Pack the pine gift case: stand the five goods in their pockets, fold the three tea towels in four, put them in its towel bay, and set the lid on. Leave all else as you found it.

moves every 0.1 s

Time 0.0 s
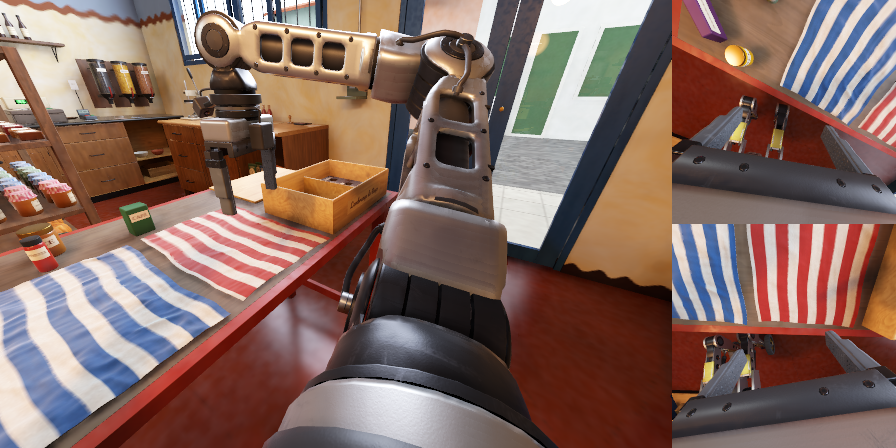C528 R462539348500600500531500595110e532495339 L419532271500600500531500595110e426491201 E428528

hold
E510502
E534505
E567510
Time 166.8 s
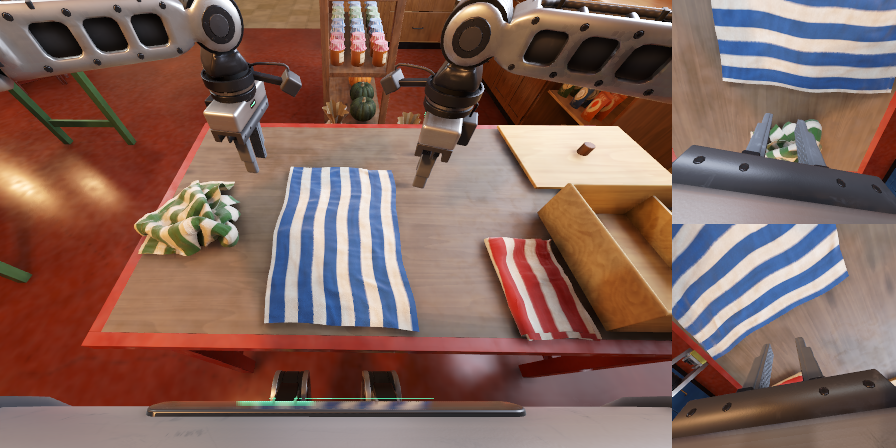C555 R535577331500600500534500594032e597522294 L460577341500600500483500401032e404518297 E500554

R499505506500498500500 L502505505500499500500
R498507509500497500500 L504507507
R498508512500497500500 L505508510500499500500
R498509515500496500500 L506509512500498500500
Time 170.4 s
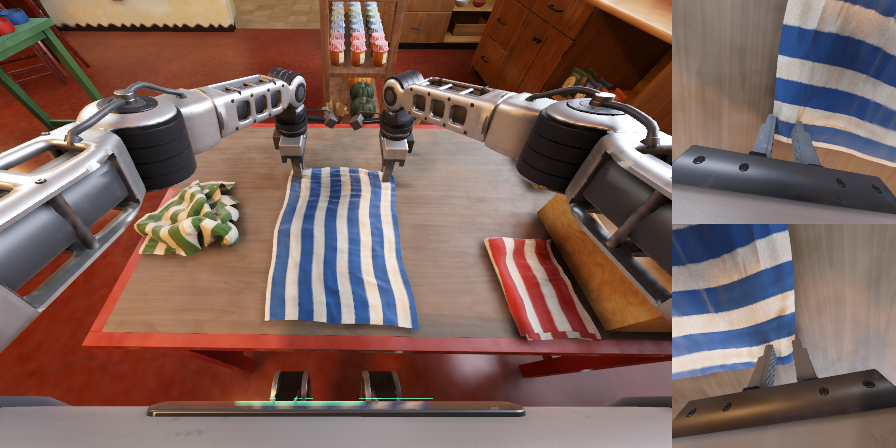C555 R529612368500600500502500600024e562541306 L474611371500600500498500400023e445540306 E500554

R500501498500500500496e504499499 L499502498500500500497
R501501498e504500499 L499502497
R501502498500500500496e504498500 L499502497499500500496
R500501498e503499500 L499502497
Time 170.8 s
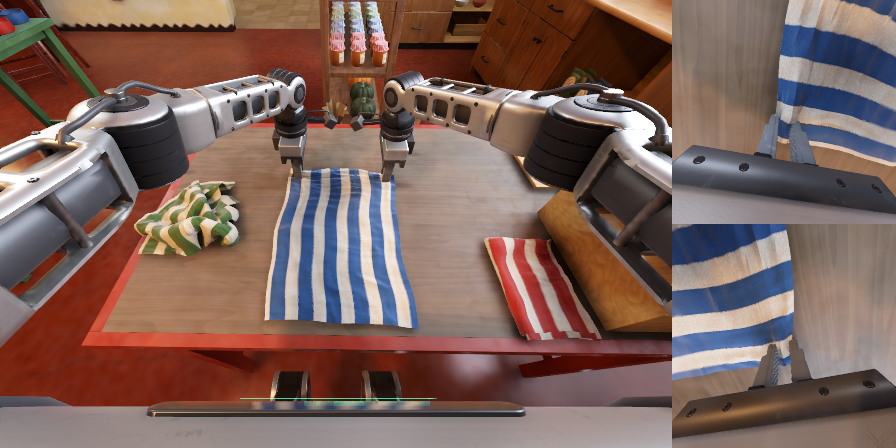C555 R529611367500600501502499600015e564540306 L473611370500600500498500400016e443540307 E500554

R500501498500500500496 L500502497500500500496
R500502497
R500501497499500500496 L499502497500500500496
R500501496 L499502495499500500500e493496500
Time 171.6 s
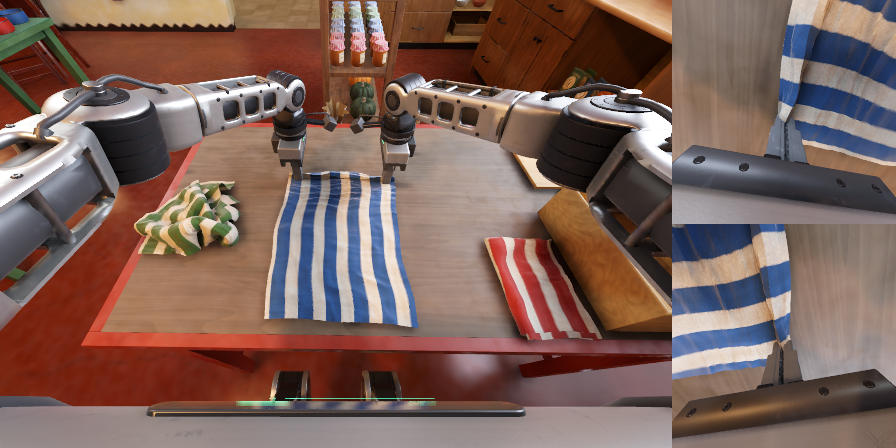C555 R529611364500600500502500600002e568540305 L473611367500600500498500400002e439538307 E500554

L499502499500500500497
R500501500500500500504
hold
L500502500499500500504
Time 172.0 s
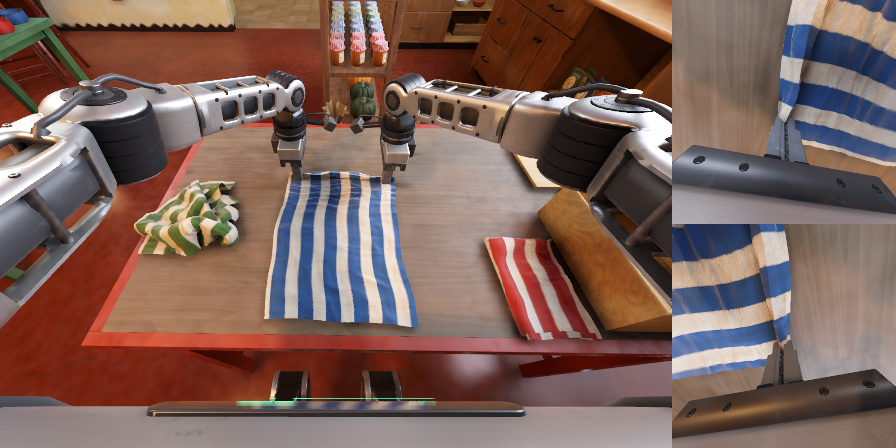C555 R529611364500600500502500600002e568540305 L473611367500600501498501400002e438538307 E500554

hold
hold
hold
hold
R500500499 L499500498
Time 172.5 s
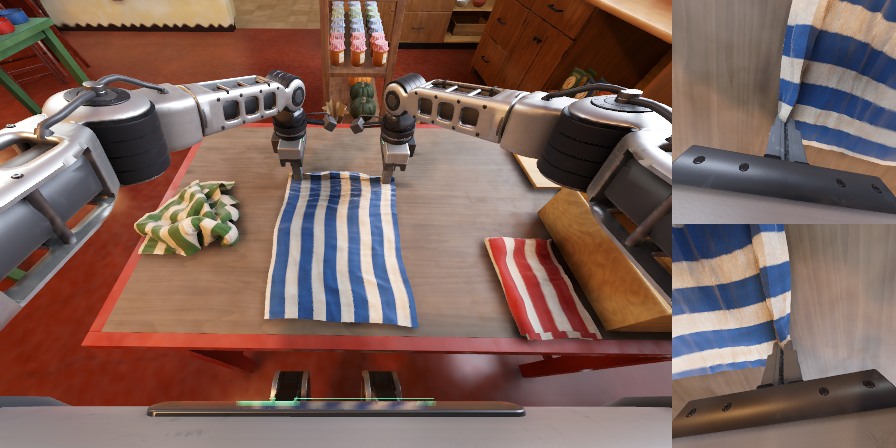C555 R529611364500600500502500600002e568540305 L473611367500600500498500400002e439538307 E500554

R500497498 L499498497
R500493496 L499493495
R500489493 L500489493
R500485490 L500485490
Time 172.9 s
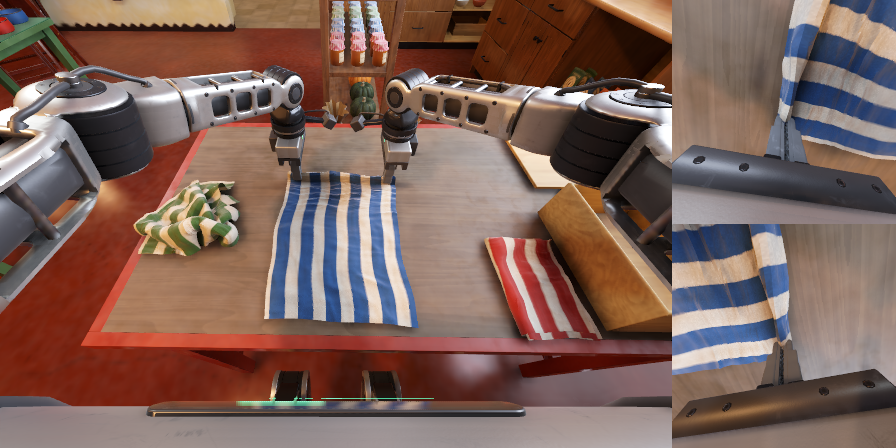C555 R529608362500600500502500600002e571538305 L473608365500600500498500400002e434536307 E500554

R500482488 L500483487
R500480485 L499480485
R500479482 L499479483
R500478482 L500478482
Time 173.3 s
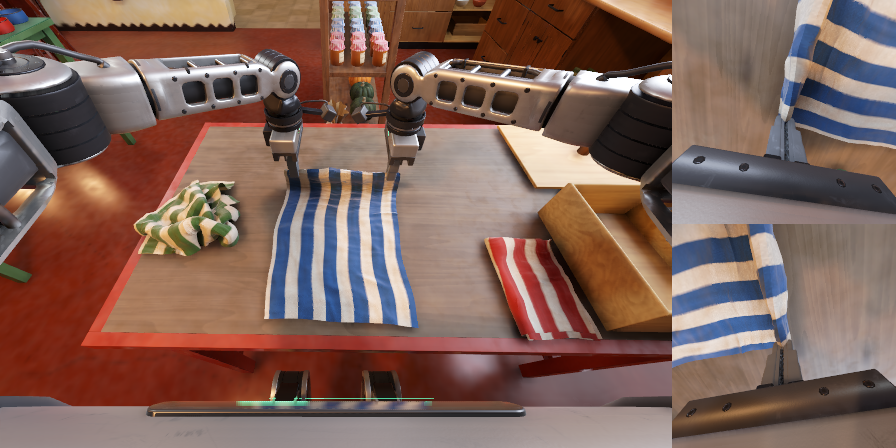C555 R529599355500600501502499600002e578534303 L473599358500600500498500400002e426531306 E500554

R500479481e513486497 L500479481
R500479480 L500480480
R500480479 L500480480e485485496
R500481479 L500481479
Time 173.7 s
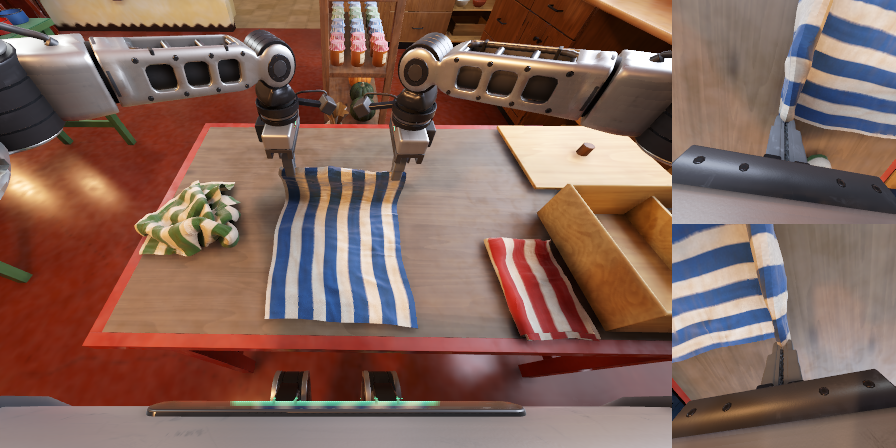C555 R529591346500600501502499600002e585529301 L473591349500600500498500400002e419526304 E500554

R500482479 L499482479
R500484478 L499483478
R499484477 L500483477
R500485476 L500485476
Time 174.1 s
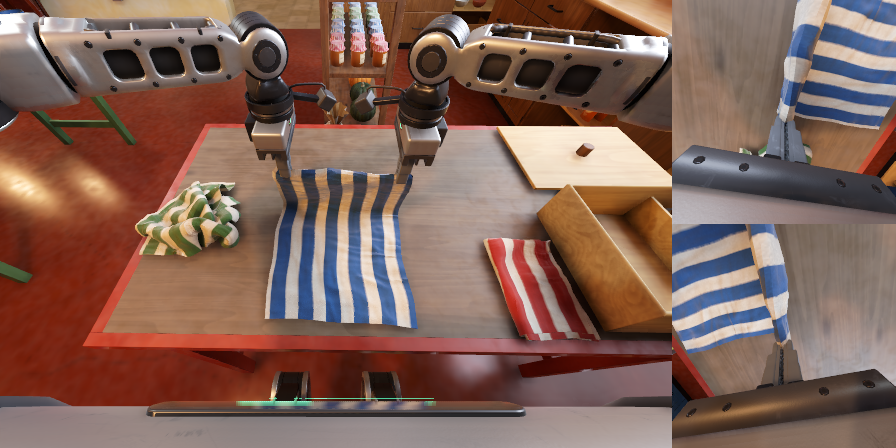C555 R529583336500600501502499600002e590525298 L473583339500600500498500400002e412522302 E500554

R500488476 L499488476
R500492475 L499492475e490491494
R500495475 L500496475
R500499475e509497494 L500500475
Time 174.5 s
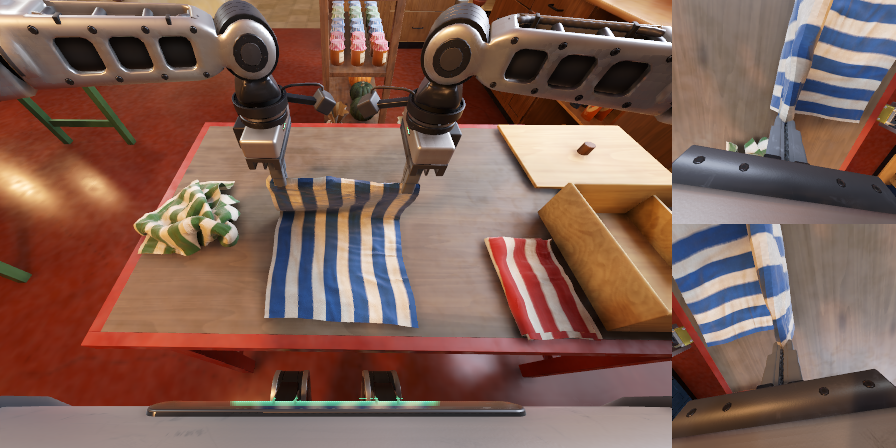C555 R529579325500600501502499600002e594523296 L473579328500600500498500400002e408517299 E500554

R499503475e507496495 L500503474
R499508474 L499508474
R500511475 L499511475
R500514476 L500513476
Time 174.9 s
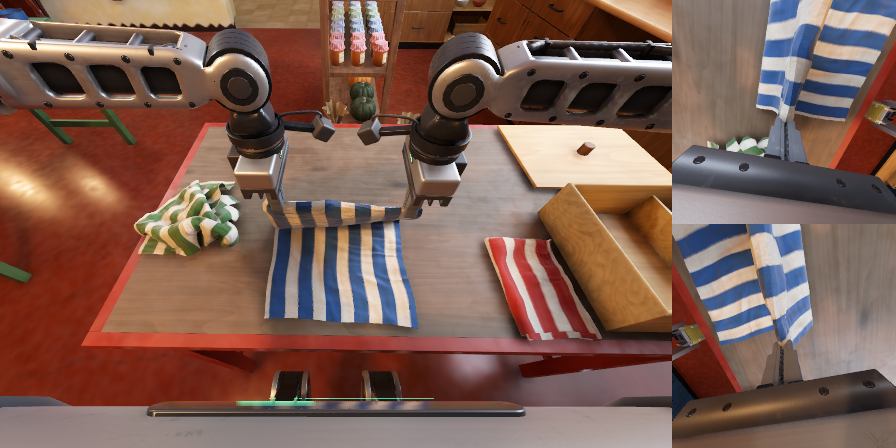C555 R529583314500600501502499600002e598524293 L473583317500600500498500400002e404518297 E500554

R500516476 L500515477
R500516477 L500516477
R499517477 L500517477
R499518478 L500518478
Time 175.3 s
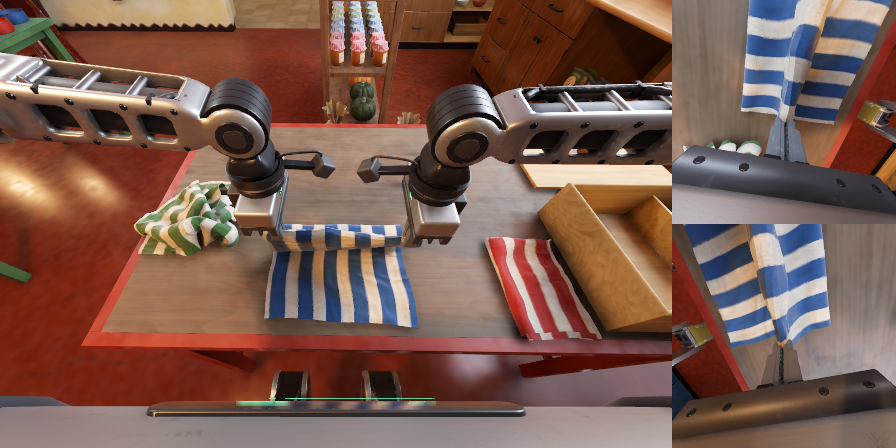C555 R529590304500600501502499600002e599527292 L473590307500600500498500400002e403522296 E500554

R500518478 L500518478
R500518479 L500518479
R500518480499500500500 L500518480
R500517482 L499517482
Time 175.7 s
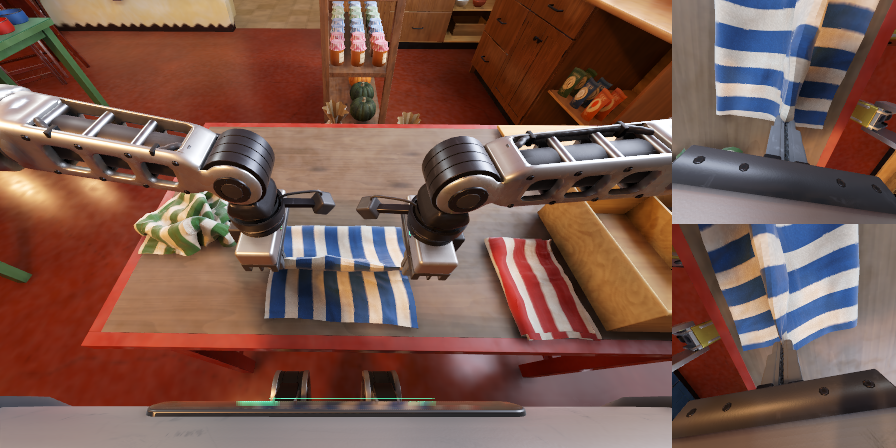C555 R529598295500600500503500600002e600532291 L473598298500600500498500400002e402527296 E500554

R500516482 L499516482e503506501
R500515484e498507500 L500515484
R500514485 L500514485
R500513487 L500513487
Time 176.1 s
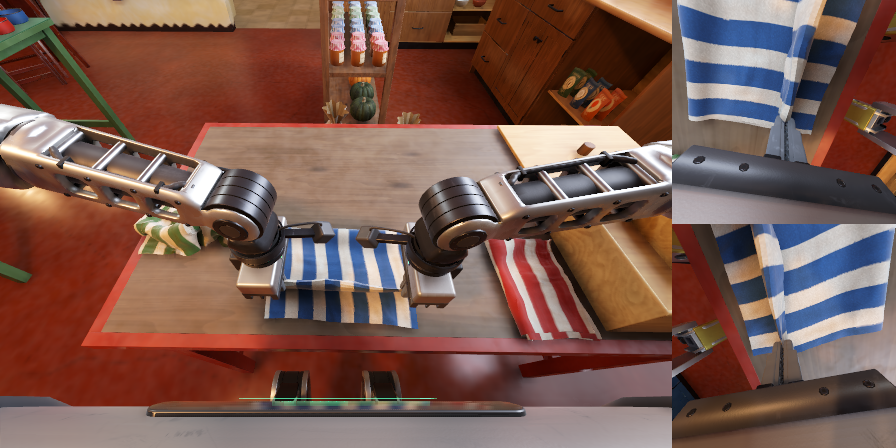C555 R529605288500600500503500600002e600536291 L473605291500600500498500400002e403530297 E500554

R500512488 L500512489
R500509491 L500510491
R500507493 L500507492
R500505495 L500505494
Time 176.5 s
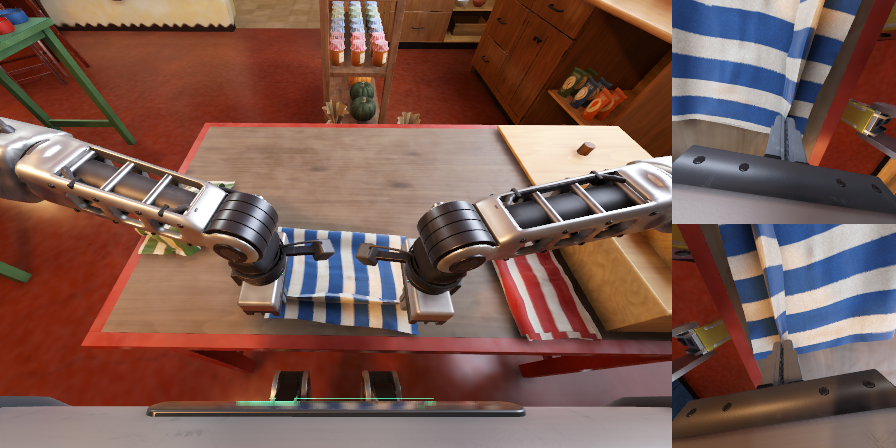C555 R529609284500600500503500600002e599539291 L473608287500600500498500400002e404533297 E500554

R500504497 L500503497
R500502498 L499502499
hold
L500500500
hold
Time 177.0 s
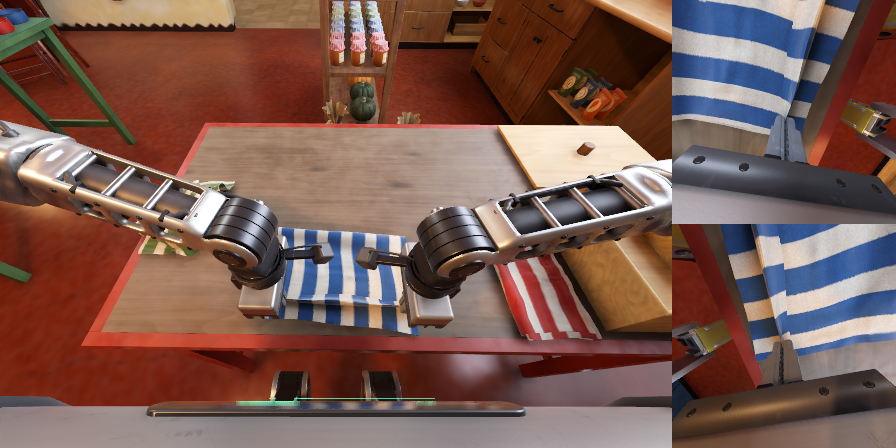C555 R529609283500600500503500600002e599540291 L473609286500600500498500400002e404534297 E500554

R500500500500500500511 L500500500500500500511
R500501496 L500500496
R500501492499500500518 L500501492498500500507
R499501490497500500500 L500502490497500500500
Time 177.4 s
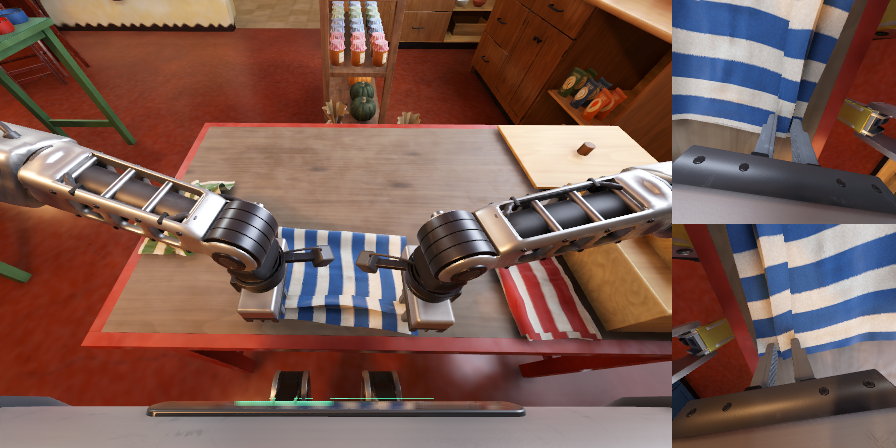C555 R529610282500600499502501600020e599540290 L473609285500600500498500400020e404534297 E500554

R499501490495500500506 L500502489496500500506
R500501489494500500500 L499501488494500501500
R500500488493500500500 L500499488493500501500
R500499489493500501500 L500499490493500500500
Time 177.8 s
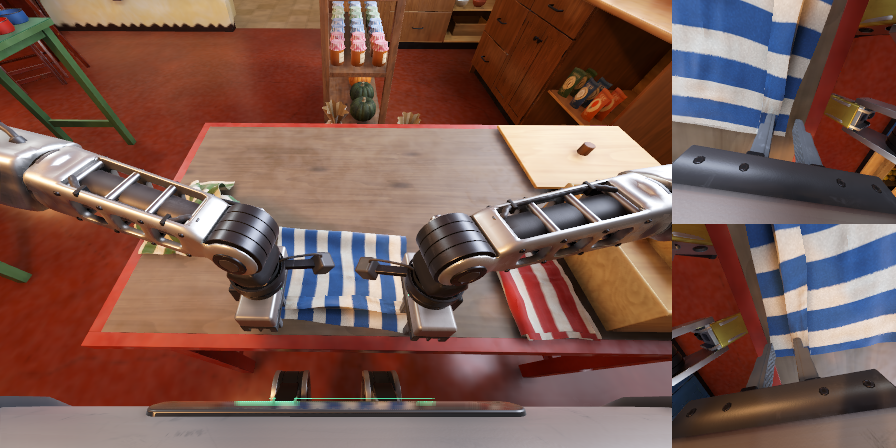C555 R528610278500600492502508600026e599541290 L472610280500600492498492400026e404535297 E500554

R499499492493500501500 L500499492493500500500
R499500493495500500500 L499500492494500500500
R500500493497500500500 L500500493
R500498493 L500498494499500500500
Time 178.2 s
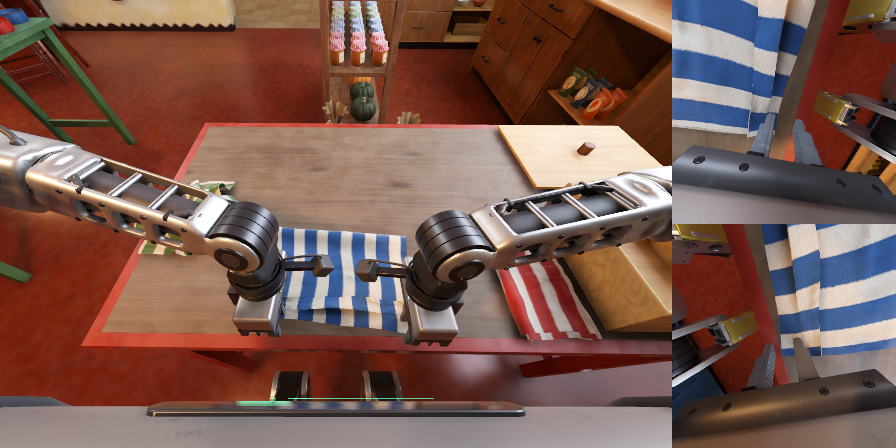C555 R528610273499599483502517599026e599542290 L472610276500599483498483402026e404536296 E500554

R500496495 L500496495
R500492497 L500492497
R500487499 L500487499
R500482500 L500482500
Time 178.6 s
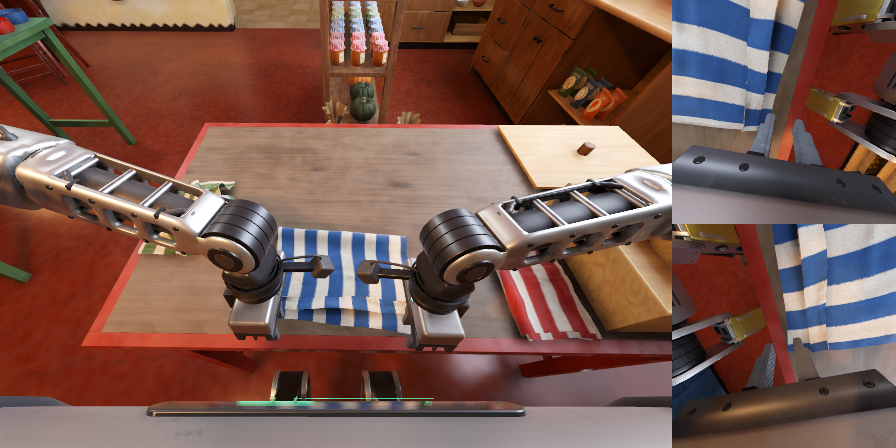C555 R528606272499599483502517598026e599541290 L472606275500598483498483402026e404534296 E500554

R501479501 L500479501
R500478501 L500478502
R500480501 L500480502
R500488501 L500488501
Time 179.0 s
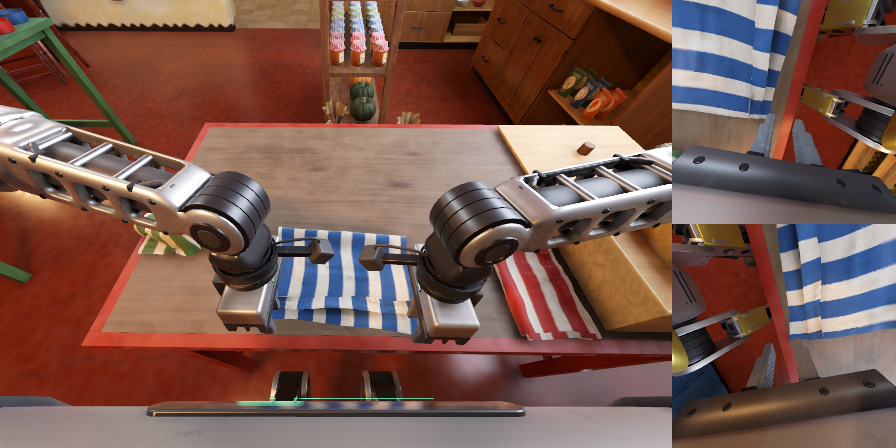C555 R528597272499599483502517598026e600536291 L472597275500598483498483402026e403529296 E500554

L500496500
hold
hold
R499501502 L500501502
R499502505 L501502505
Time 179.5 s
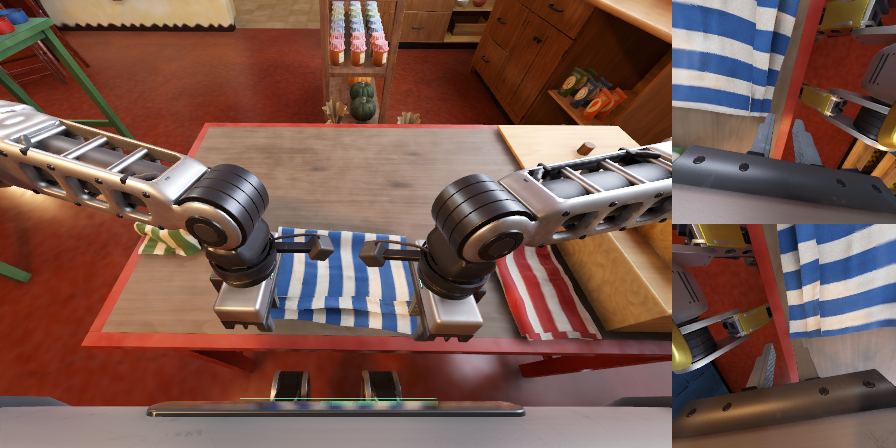C555 R528596273499599483503517598026e600535291 L472596276500598483498483402026e403529296 E500554

R498504509499500500500 L502504508499500500500
R497506512 L504506511499500500503
R496507516499500500500 L505507514499500500500
R496508518499500500503e495498504 L505508516
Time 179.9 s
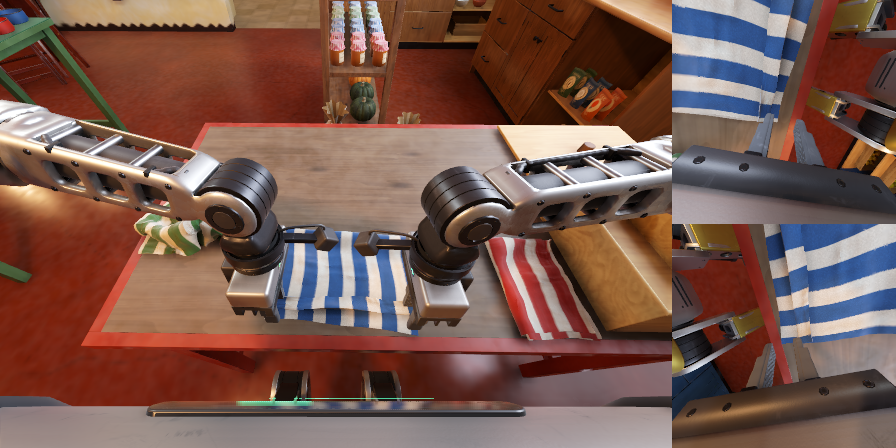C555 R527598278499598481503519598026e599536291 L474598280499598481498481402029e404530297 E500554

R496508519e495499504 L505508517499500500500
R496508518499500500500 L505508517
R496508516 L505509515499500500500
R496509514 L504509512
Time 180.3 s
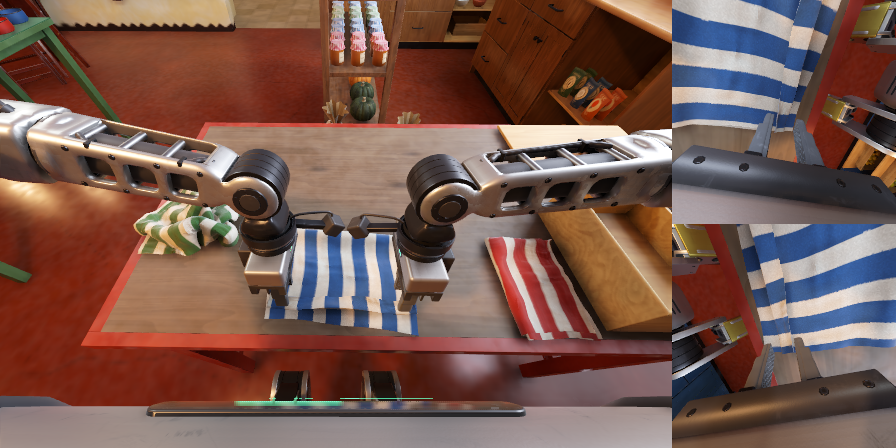C555 R525602286499598480503520598029e597536293 L476602288499598480498480402029e406532298 E500554

R497510510500500500500 L503510508e504503502
R499511506 L502512505e504502502
R500511502 L501511502
R500510499 L500510499
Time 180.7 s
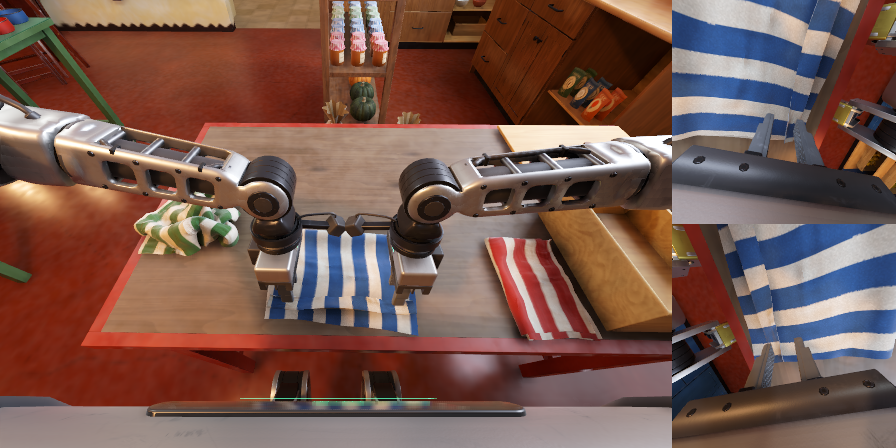C555 R524607289499598479503521598029e595539294 L477607290499598479498479402029e408533299 E500554

R500507497 L500507497
R500505495 L500504496
R499502492 L500502494
R499500491 L500501491
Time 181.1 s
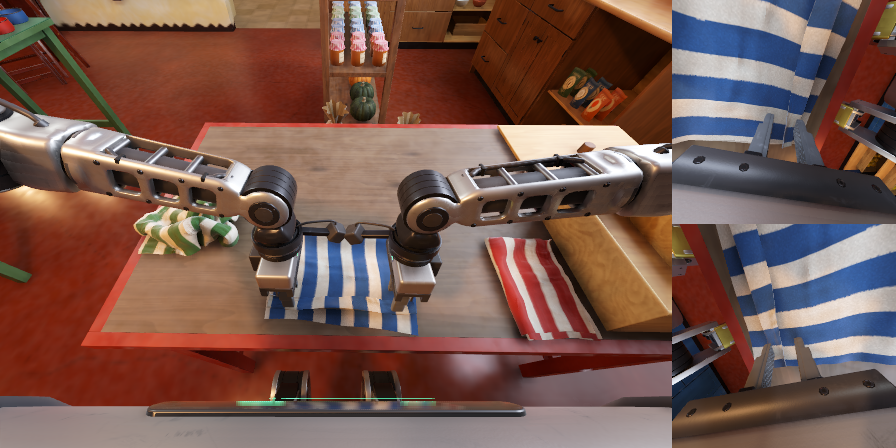C555 R524609286499598480503520598029e595540293 L477609288499598480498480402029e408535299 E500554

R500500490 L499500489
R500500488 L499500489
R500500488 L500500489
R500500488 L500500490
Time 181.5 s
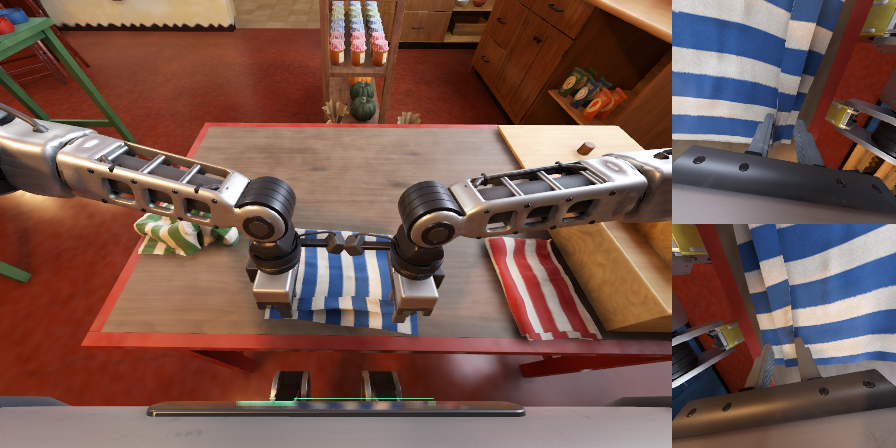C555 R524609282499598480502520598029e595541293 L477609284499598480498480402029e408535299 E500554

R500501488 L500500489
R500500488 L499500489
R499500489 L499500489
R499500489 L500500490
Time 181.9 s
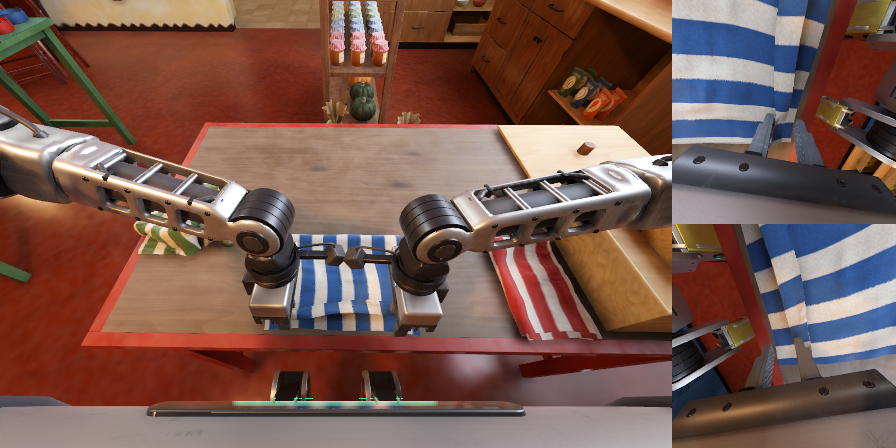C555 R524609276499598480503520598029e595542293 L477609279499598480498480402029e408536299 E500554

R500500488 L500500489
R500500488 L500500489
R500498490 L500498490
R500494492 L499495492
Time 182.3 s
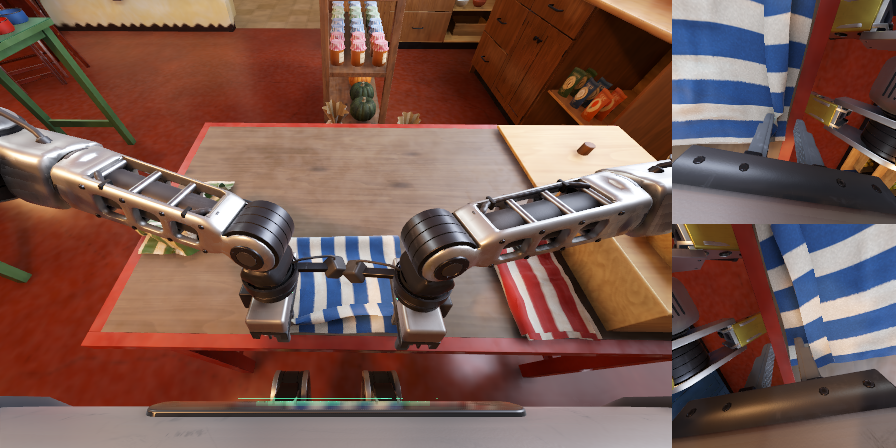C555 R524609272499598480503520598029e595543293 L477608274499598480498480402029e408537299 E500554

R500490494 L500490495
R500487496 L500487496
R500486498 L500486498
R500488499 L500487499
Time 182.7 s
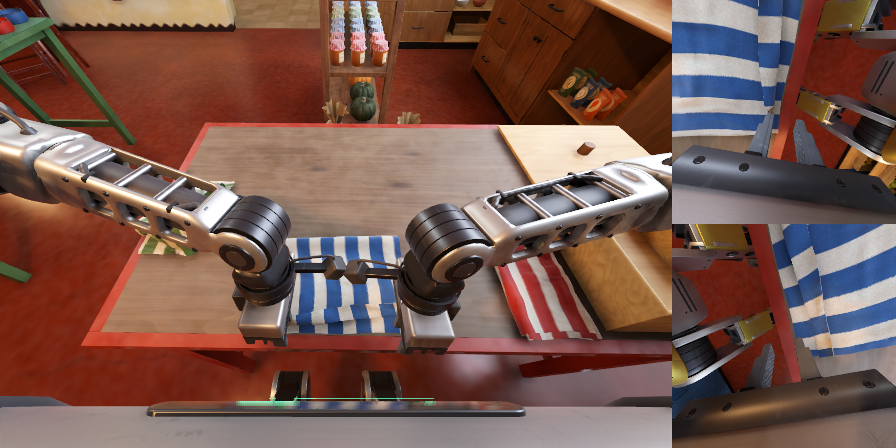C555 R524603270499598480503520598029e595541293 L476603272499598480498480402029e408535299 E500554

R500491499e499492502 L500491500
R500494500 L500494500
L500497500
R500499500
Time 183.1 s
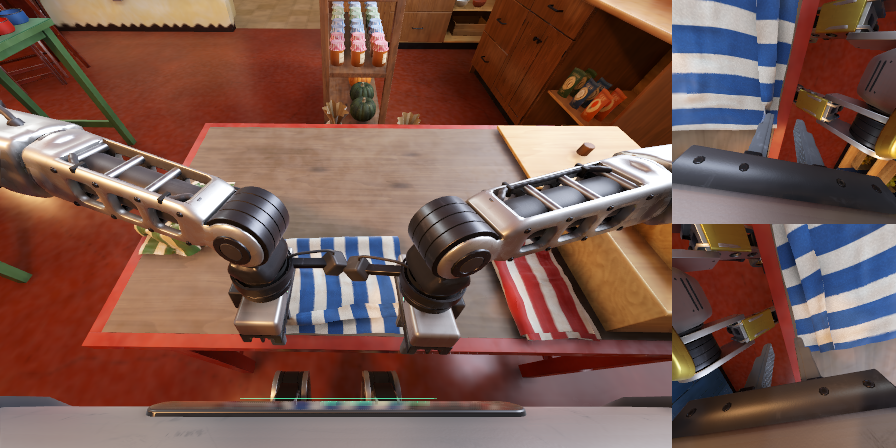C555 R524601269499598480503520598029e595539294 L476601272499598480498480402029e408533299 E500554

hold
hold
R500500501
R500500502 L500500502 B499500500
R500500504 L500500504 B497500500
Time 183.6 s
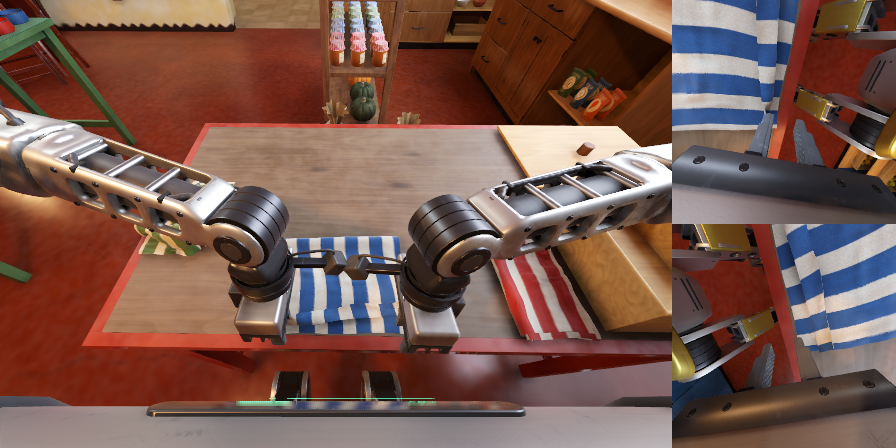C555 R524601270499598480503520598029e595539294 L476601273499598480498480402029e408533299 E500554

R500500505 L500500505 B494500500
R500500507 L500500507 B492500500
R500500509 L500500510 B491500500
R500500512 L500500512 B489500500
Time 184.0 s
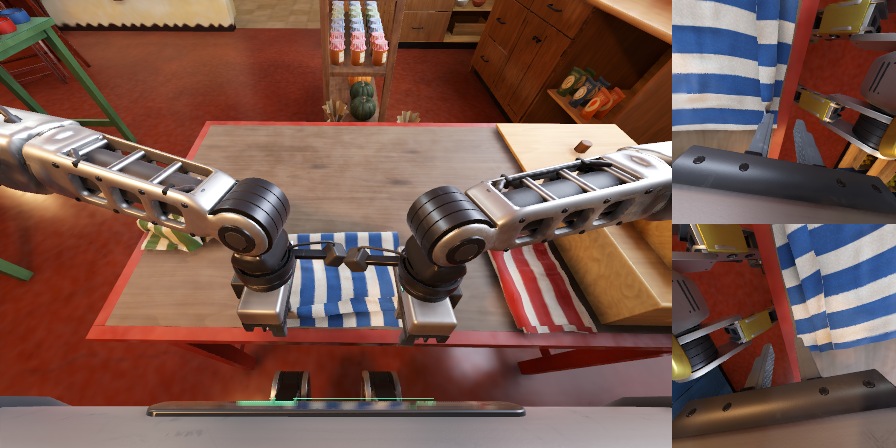C555 R524601273499598480503520598029e595538294 L476601276499598480498480402029e407533299 E500554

R500500513 L500500513 B487500500
R500500513 L500500513 B486500501
R500500515 L500500514 B486500501
R500500516 L500500516 B485500500
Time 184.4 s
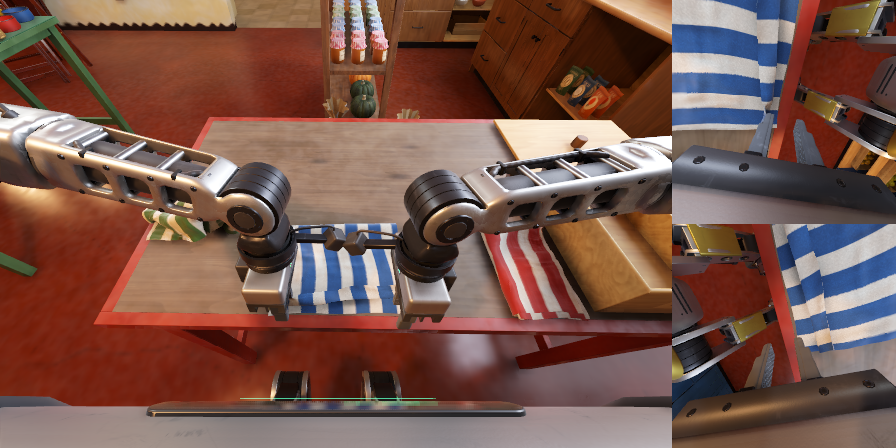C555 R524601279499598480503520598029e596538294 L476601282499598479498479402029e406532298 E500554

R500500516 L500500516 B484500500
R500500515 L500500515e501495501 B484500500
R500500515 L500500515 B485500500
R500500514 L500500515 B486500500
